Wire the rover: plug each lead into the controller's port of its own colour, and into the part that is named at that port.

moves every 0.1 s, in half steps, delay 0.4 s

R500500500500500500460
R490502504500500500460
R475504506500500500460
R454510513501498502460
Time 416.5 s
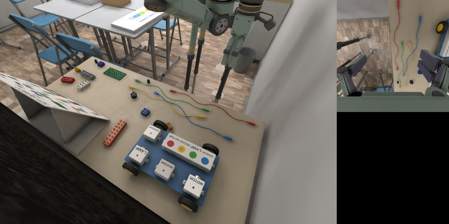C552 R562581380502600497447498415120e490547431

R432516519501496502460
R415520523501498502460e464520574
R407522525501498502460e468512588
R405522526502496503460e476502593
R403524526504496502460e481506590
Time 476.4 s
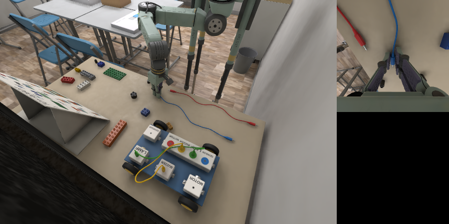C552 R488643394494600504433499425011e474581481

R499398479476522492500
R498396471475524490500
R499398461475526490500
R498402447475526490500
R497410438475524490500
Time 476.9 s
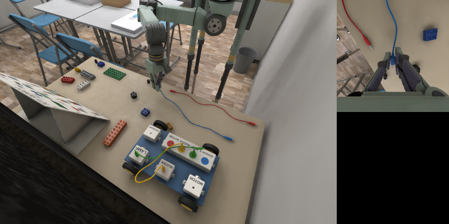C552 R488626392499600491425493435011e475578485

R497420424475524490500
R495430413473524491500
R494450404473524491500
R494464395473524491500
R494484393473524491500
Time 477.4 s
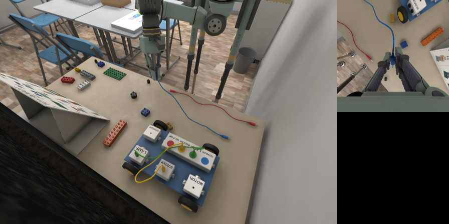C552 R487600379503595468411488457011e475572484

R494500393474526493500
R493520394473526491500
R494540395471524492500
R494560407471524492500
R496570418473526491500
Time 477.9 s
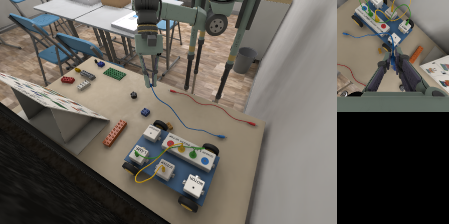C552 R486589352501584446402489481011e474570470

R496574437477522493500e498568478
R498574452480520494500
R499556472483514496500
R501536487489508497500
R501516497
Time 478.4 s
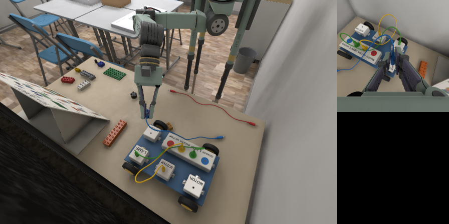C552 R484602326493569428400496506011e474580458

hold
hold
R500502500
hold
hold
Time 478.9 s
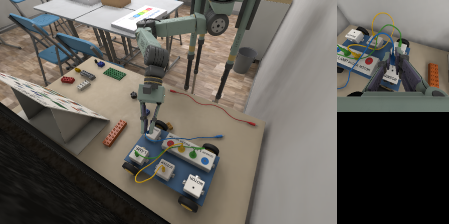C552 R484612321488562422401500515011e474592456

hold
hold
hold
hold
R503510501
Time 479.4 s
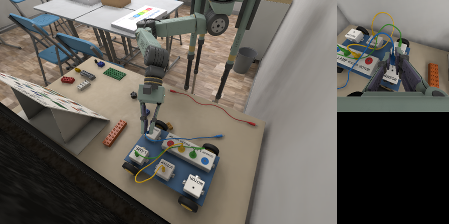C552 R484613321488562422401500515011e474592456

R504520502
R502522503
R500518504
R499512503
R499510503
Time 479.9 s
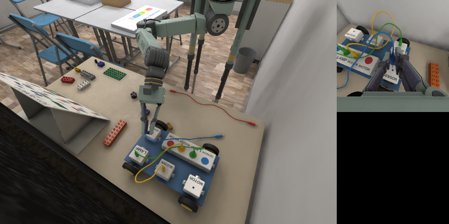C552 R484614321488562422401500515011e474592456

R499508506
R500506507504500500500
R503500508507500500500
R503498512511500498500
R503496517512500497500
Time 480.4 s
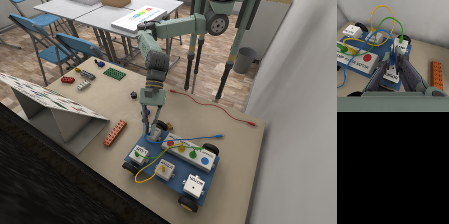C552 R484617322488561422401500515011e474595457

R503498517515500498500
R504502514512500497500
R504504510509500499490
R500506504
R501510502503500498500
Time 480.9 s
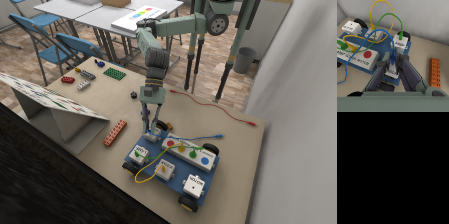C552 R485617324489567426401500515012e474592457

hold
hold
hold
hold
hold
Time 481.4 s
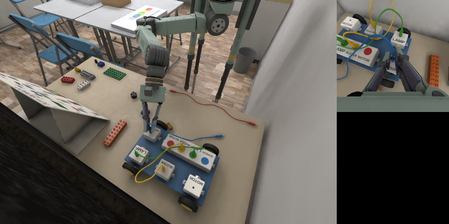C552 R485617326489570429401500515011e474590456

hold
R500510500504500500500
R502516499506500499500
R502518499
R502524499
R502528499
R500530500
hold
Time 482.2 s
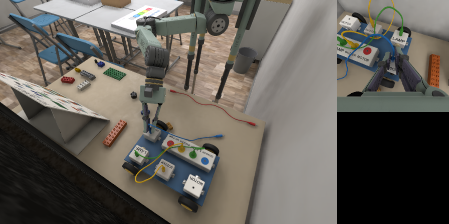C552 R485618326489571430401500515011e474590456

R502524499
hold
hold
R502518499
R500512500
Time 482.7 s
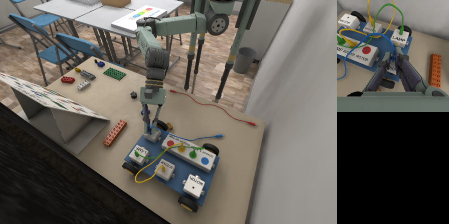C552 R485619326489571430401500515011e474591456

R502506499
R502500499
hold
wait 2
R500498500500500500513
hold
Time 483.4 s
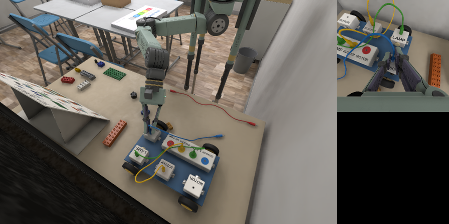C552 R485619325489572431401500515011e474590455

hold
R500500500
hold
hold
hold
R500494504
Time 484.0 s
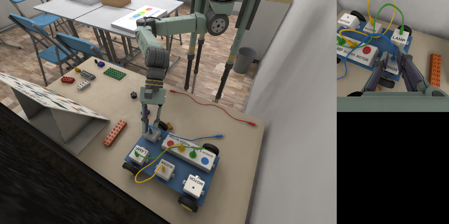C552 R485619325489572431401500515024e474590455

R502484511502500499500
R505468516503504498500
R507452519504508495500
R513436518509516492500
R523424514513524487500
R540424511515526486500
R553432509517528485500
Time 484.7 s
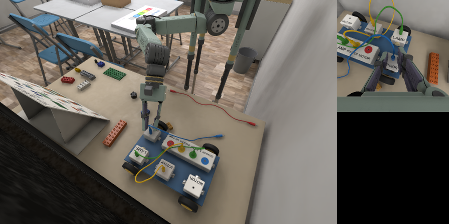C552 R486615327489573432401501516024e474587456

R568446507517528485500
R579458505517530485500
R586474505517530485500
R589488503517528485500
R588502501517528485500
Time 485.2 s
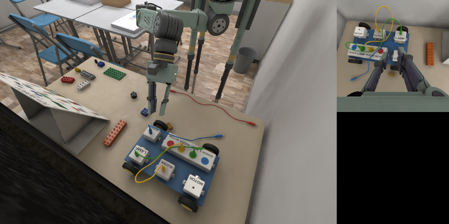C552 R494597331485581444407508537024e476571449

R590514500517528485500
R590526500515528483500
R585536501515528483500
R580544500517528485500
R575552500517528485500
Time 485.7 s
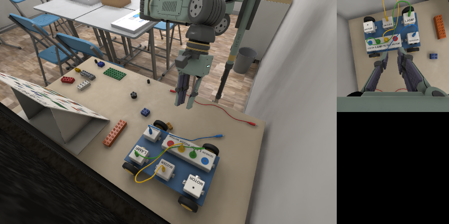C552 R517590333484591461423513562024e485559433

R568562500515528483500
R561568500515528483500
R555576501515530483500
R548580501517528485500
R536580501517528485500
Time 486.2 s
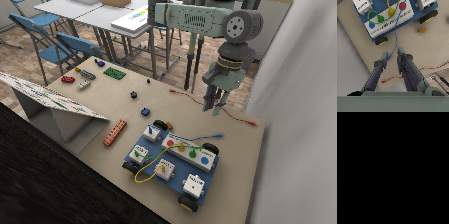C552 R541601333490597480445512583024e494559417

R529574501515526486500
R519560500510518489500
R509538499505512492500
R503518501
hold
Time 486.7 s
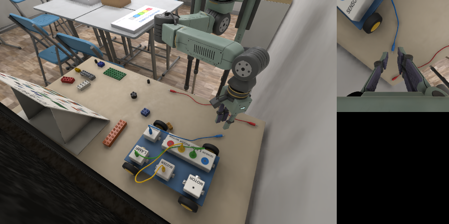C552 R555621333501600496471504596024e499569407

hold
R494508499500502500500
R490520499
R485534498500504500500
R482542497500506500500
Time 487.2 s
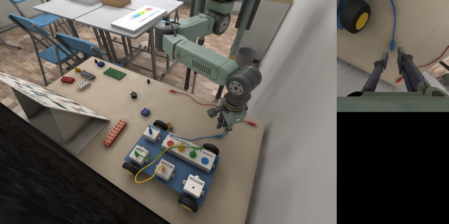C552 R557631333507600501481500598024e500575405

R483542496500506500500
R488534496
R494524499
R498514501
R498506501
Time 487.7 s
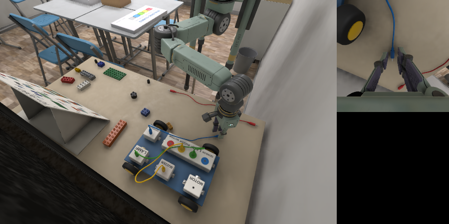C552 R554639332507600501485500599024e498578406

hold
R499506498500500500486
hold
hold
R499506498
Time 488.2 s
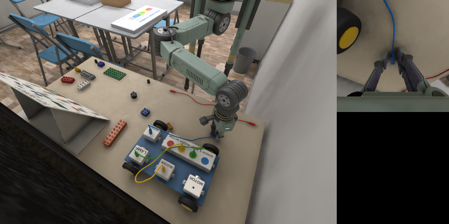C552 R553643332507600501486500599024e498581406

hold
R500504500500500500497
hold
hold
hold
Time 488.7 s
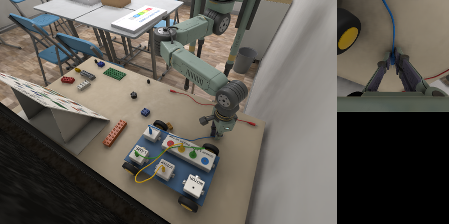C552 R553643332507600501486500599011e498581406

hold
R499496498498498501500
R499486498498498504500
R499458498495494508500
R499434498492488514500
R497414495488484519500
R495400492488484522500e514438500
R494396490488482522500
